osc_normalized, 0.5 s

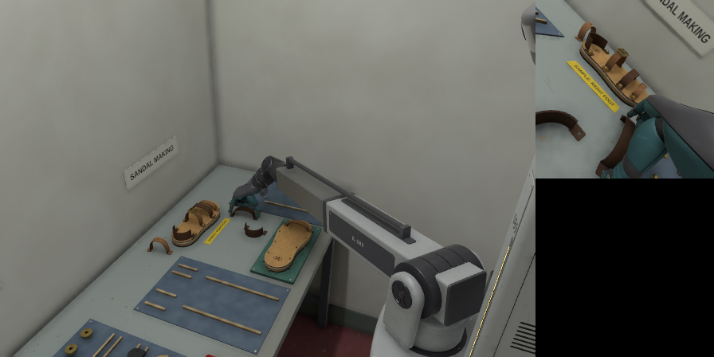R 722 -468 820, 0 0 -100, 98 18 0, 61, tips 15 -8 122, 15 101 119, 6 36 86, -8 32 78, -18 32 70. Base. Camera 104 716 1758, 35 -79 -51, -92 -40 0

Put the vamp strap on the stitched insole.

[0.001, 0.003, 0.000, 0.000, 0.000, 0.000, -0.02, 0.000, 0.074, 0.000, 0.000, -0.048, 0.011, 0.000, 0.000, 0.000, 0.000, 0.000, 0.000, 0.000, 0.000, 0.000, 0.000, 0.000, 0.000]
